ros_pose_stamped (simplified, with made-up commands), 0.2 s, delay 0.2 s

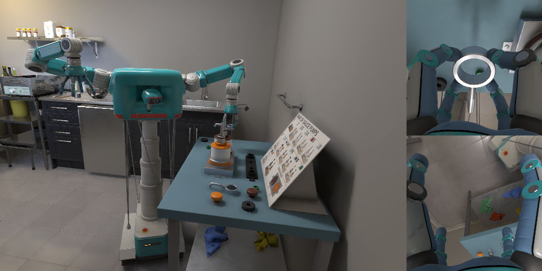R 328 -332 339, 0 0 -100, 0 100 0, 126, tips 0 -73 123, 72 0 123, 0 72 123, -72 0 123. L 292 468 151, 0 0 -100, 90 43 0, 46, tips 0 29 122, 30 0 123, 0 -30 123, -30 0 123. Base. Camera 1582 10 500, -93 21 -29, 21 98 4
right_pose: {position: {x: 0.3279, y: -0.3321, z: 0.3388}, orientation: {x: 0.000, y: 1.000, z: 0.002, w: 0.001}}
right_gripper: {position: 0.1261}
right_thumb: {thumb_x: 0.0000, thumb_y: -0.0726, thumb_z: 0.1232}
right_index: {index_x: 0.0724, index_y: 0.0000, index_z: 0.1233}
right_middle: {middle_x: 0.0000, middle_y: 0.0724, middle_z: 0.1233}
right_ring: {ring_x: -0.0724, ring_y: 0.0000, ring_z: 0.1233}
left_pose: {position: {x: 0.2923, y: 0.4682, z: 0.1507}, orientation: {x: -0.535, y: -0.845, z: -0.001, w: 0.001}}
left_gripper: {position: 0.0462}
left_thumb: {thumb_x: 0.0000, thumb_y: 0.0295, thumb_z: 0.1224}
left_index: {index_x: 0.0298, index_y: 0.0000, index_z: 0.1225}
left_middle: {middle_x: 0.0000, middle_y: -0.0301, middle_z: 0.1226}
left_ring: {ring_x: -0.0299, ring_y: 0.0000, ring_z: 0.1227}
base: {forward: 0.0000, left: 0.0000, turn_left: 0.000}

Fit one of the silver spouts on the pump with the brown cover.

right_pose: {position: {x: 0.3282, y: -0.3320, z: 0.3387}, orientation: {x: 0.000, y: 1.000, z: 0.002, w: 0.000}}
left_pose: {position: {x: 0.3464, y: 0.4356, z: 0.2294}, orientation: {x: -0.523, y: -0.852, z: -0.002, w: 0.002}}
left_gripper: {position: 0.0316}
left_thumb: {thumb_x: 0.0000, thumb_y: 0.0141, thumb_z: 0.1168}
left_index: {index_x: 0.0059, index_y: 0.0000, index_z: 0.1123}
left_middle: {middle_x: 0.0000, middle_y: -0.0061, middle_z: 0.1122}
left_ring: {ring_x: -0.0058, ring_y: 0.0000, ring_z: 0.1122}
base: {forward: -0.0003, left: 0.0000, turn_left: 0.001}
